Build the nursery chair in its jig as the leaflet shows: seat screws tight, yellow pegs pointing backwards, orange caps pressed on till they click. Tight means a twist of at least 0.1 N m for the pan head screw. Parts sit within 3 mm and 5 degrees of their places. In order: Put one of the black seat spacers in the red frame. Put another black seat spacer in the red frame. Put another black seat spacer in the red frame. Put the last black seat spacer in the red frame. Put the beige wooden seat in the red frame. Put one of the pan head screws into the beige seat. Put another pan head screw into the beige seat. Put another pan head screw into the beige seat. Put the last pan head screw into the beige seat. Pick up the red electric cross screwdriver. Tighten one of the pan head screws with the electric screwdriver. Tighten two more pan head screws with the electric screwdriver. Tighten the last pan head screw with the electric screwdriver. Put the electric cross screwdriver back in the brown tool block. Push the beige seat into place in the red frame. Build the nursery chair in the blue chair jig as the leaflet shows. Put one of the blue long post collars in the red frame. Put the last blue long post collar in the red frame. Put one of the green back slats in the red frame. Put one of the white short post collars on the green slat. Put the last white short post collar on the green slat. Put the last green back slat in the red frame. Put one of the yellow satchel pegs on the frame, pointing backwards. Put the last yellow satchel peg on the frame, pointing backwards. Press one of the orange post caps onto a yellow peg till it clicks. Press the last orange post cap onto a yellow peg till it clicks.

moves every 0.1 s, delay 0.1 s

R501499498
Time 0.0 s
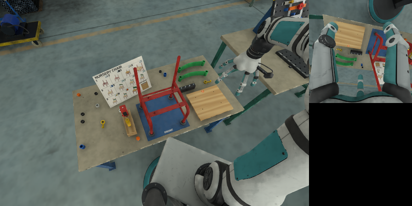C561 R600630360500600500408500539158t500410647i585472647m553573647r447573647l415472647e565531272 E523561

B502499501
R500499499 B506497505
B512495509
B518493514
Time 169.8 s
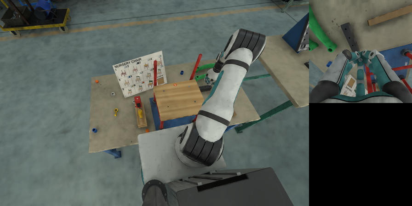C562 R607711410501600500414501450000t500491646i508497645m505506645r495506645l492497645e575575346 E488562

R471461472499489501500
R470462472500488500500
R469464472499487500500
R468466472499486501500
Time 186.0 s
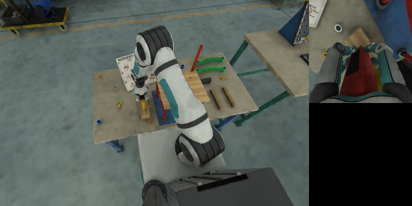C562 R476723388500600500520500402050t500472647i528491647m522530647r480528647l472492647e502572343 E488562

Rt500521487i469509480m480473483r521471481l531509480
Rt500524485i466510477m480472481r522469478l534510477
Rm482474482r520470478
Rm483474483r519471479
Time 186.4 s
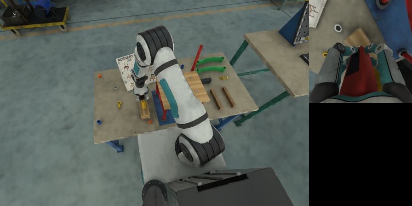C562 R476724387500600500520500402043t500474646i526493646m518526645r483526646l475492646e502572343 E488562

hold
R501497500m484474483r518470480l533509478
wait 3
R501492500
R501486500i466508478r517470480
R501479499
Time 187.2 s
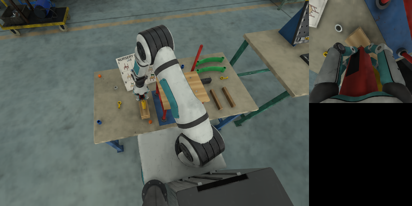C562 R476722387500600500520500402042t500474646i526493646m517526645r483525646l475492646e502572343 E488562

R501472499
R501465499m486474484r516469480
R501459499
R503461498
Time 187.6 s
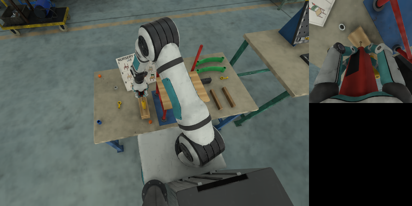C562 R476710387500600500520500402042t500474646i526492646m517525645r483525646l475492646e504564338 E488562

R505466497
R508463495500502500500
R512456493500504500500t500525485i466508477m487474484r515469480l534509477
R515451491500507500500
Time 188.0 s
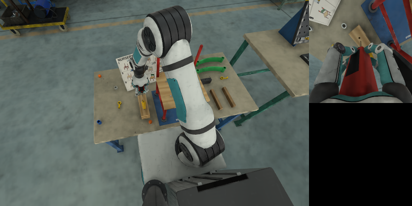C562 R478693386500600501518501402042t500474646i526492646m517525645r483525646l475492646e509553331 E488562

R516450490499510500500
R517450491499511500500t500524486m488474485r514469480
R520451492500512500500
R525453497500512500500
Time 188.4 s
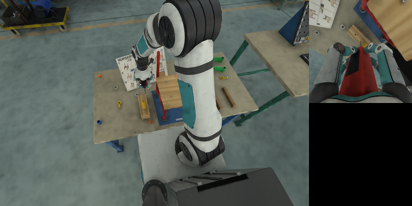C562 R485672382500600500504500400042t500474646i526492646m517525645r483525646l475492646e518540318 E488562

R531457504499512500500
R535462510499511500500m489474486r513469481
R538466515500510500500
R541471517500508499500
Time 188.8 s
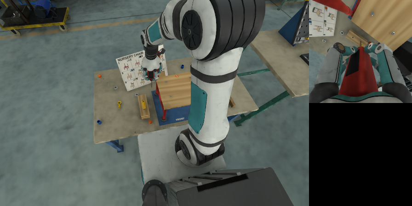C562 R498655385499600500487500401042t500474646i526492646m517525645r483525646l475492646e527533308 E488562

R543475519500506499500m490474486r512469481
R542484519
R538494518
R528503513
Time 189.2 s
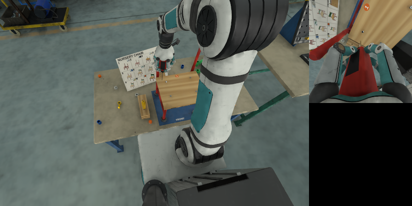C562 R515647393499600500480500402042t500473646i526492646m517525645r483525646l475492646e533532307 E488562

R517507508m491474486r511469481l534510476
R508505502
hold
Rm492474487r511469482
